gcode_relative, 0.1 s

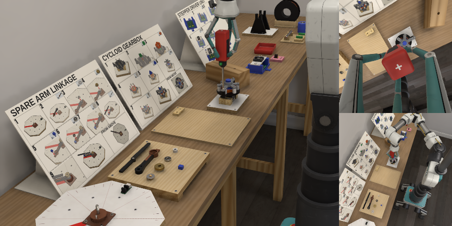R 400 -132 212, 5 -2 -100, -83 -56 -3, 37, tips 0 -27 197, 35 6 200, 0 12 195. Camera -207 1316 770, 46 -77 -44, -87 -48 -6

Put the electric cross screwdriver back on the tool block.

G91 G1 X-0.1 Y-0.4 Z0.1 A0.0 B0.0 C3.0 S20.6
